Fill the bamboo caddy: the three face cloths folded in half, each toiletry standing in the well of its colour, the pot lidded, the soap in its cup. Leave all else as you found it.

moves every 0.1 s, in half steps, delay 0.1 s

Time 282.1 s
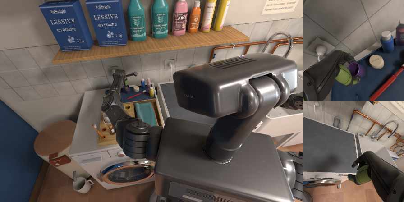C545 R631640373483599505526500597013t515527625i515567626m506544574r491540566l479539560e669610280 L438679474500600500521500402044t515483624i524424625m506423625r490460563l479461557e443628375

Lr500500497
Lr500500497l500500498
L499492497
L499484496t500483497r500499497l500500498
L499474496
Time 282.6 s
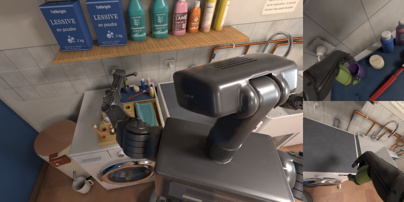C545 R631640373483599505526500597013t515527625i515567626m506544574r491540566l479539560e669610280 L438678474500600500521500402044t516483624i524424625m507423625r490460559l479461554e443628375

L500466494
L502462488r499499499l500499499
L502464475500502500500
L502468458500504500500e456492469
L501472443500504500500r500499499l500499499
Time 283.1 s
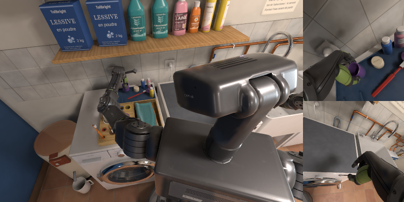C545 R632640373483598505526500597013t515527625i515567626m506544574r491540566l479539560e669610280 L439669470500600500520500402044t515483624i524425625m507423625r490459557l479460552e436626370

L503480433499504497500
L505490432499504497500
L504494436501504498500
L504496436498504499500
L504496436498504499500
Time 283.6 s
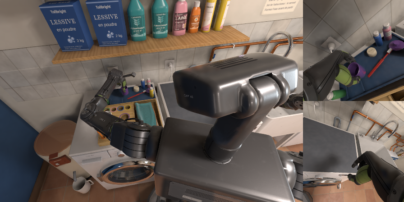C545 R631640373483598505526500597013t515527625i515567626m506544574r491540566l479539560e669610280 L439666453500600501516501401044t515483624i524425625m507423625r490458556l478459551e421623355

L506496436499504497500
L504496436501504498500
L503496433501504498500
L503498433498504499500
L504498436498504499500
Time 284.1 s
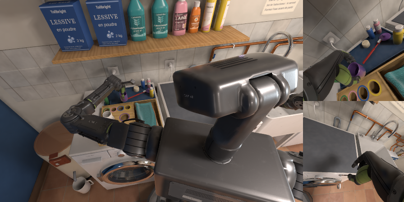C545 R631640373483598505526500597013t515527625i515567626m506544574r491540566l479539560e669610280 L441665436500600501512501401044t515483624i524425625m507423625r490458556l478459551e411609341

L504498436
L504500436501504498500
L504502436e496430471
L504504436498502499500e499440472
L505506438498502499500
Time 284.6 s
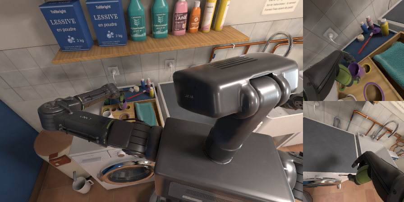C545 R631640373483598505526500597013t515527625i515567626m506544574r491540566l479539560e669609280 L442666419500600501509501400044t515483624i524425625m507423625r490458556l478459551e408588332

L508510441498504499500
L507506451500504500500
L506508460
L505506468500502500500
L505504474
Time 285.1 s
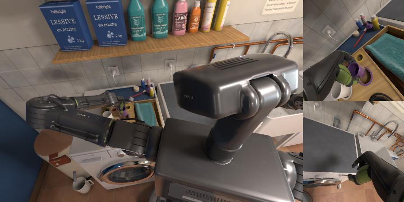C545 R631640373483599505526500597013t515527625i515567626m506544574r491540566l479539560e669610280 L444669405500600500507500400044t515483624i524425625m507423625r490458556l478459551e409580328

L504502484500502500500
L503500492
hold
hold
hold
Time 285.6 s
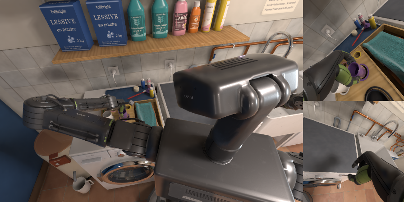C545 R631640373483599505526500597013t515527625i515567626m506544574r491540566l479539560e669610280 L444670403500600500506500400044t515483624i524425625m507423625r490458556l478459551e409579327

hold
L502500501
hold
L503504499
L503506499
L501508498
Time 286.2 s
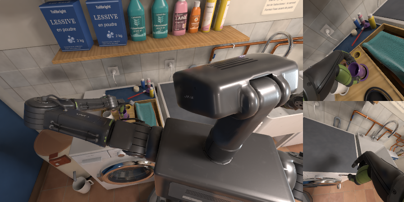C545 R631640373483599505526500597013t515527625i515567626m506544574r491540566l479539560e669610280 L445671403500600500505500400044t515483624i524425625m507423625r490458556l478459551e408580327

L501508498
L501504498
L501500498
hold
hold
L501504498
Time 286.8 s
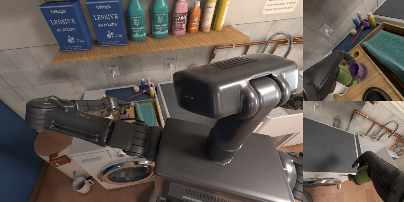C545 R631640373483599505526500597013t515527625i515567626m506544574r491540566l479539560e669610280 L445673403500600500506500400044t515483624i524425625m507423625r490458556l478459551e408582328

L501510498
L501514498
L501514498
L500512500
L500510500
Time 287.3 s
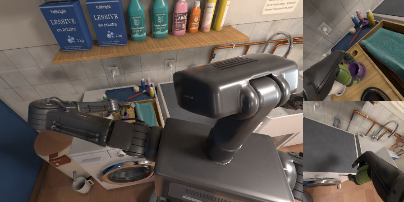C545 R631640373483599505526500597013t515527625i515567626m506544574r491540566l479539560e669610280 L445677403500600500506500400044t515483624i524425625m507423625r490458556l478459551e408585329

L501508498
L501504498
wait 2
L501500498t501491499i500504499m500505499
Lt500501500i500501500m500501500
Lt500502500i500498500m500498500
Lt500504500i500496500m500496500
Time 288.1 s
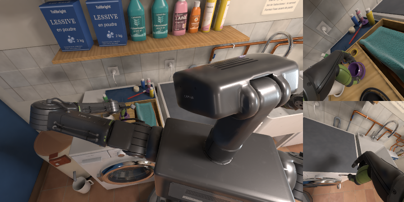C545 R631640373483598505526500597013t515527625i515567626m506544574r491540566l479539560e669610280 L445678403500600500506500400046t515485624i524424625m507423625r490458556l478459551e408586330

Lt500509500i500488500m500489500r500501502l500501502
Lt500510500r500503503l500501505
Lt500507500m500494500r500501506l500501504
Lt500502500i500498500
Lr500500503l501500502
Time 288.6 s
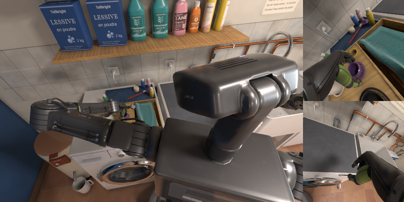C545 R631640373483599505526500597013t515527625i515567626m506544574r491540566l479539560e669610280 L445679403500600500506500400067t515495624i524412625m507412625r490460561l478460555e408586330

Lr500500502
Lr500500502
Lr500500502l500500502
Lr500500502
Lr500500502l500500502
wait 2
Le496512492
Le494518487
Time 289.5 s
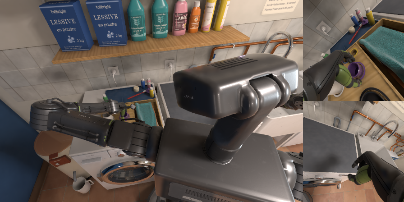C545 R631640373483598505526500597013t515527625i515567626m506544574r491540566l479539560e669610280 L445679403500600500506500400067t515494624i524412625m507412625r490460566l478460559e407587329

Le495516490
L501498498e497518490
Le497518490
hold
L500496500499502502500e496512492
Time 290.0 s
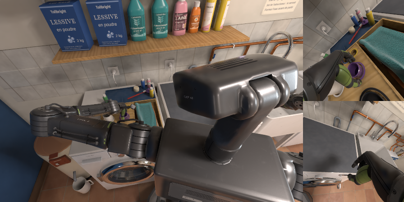C545 R631640373483599505526500597013t515527625i515567626m506544574r491540566l479539560e669610280 L445678403500600500506500400067t515494624i524412625m507412625r490460566l478460559e406591327

Le495516490
Le498518493
hold
L503498499
Le499508497
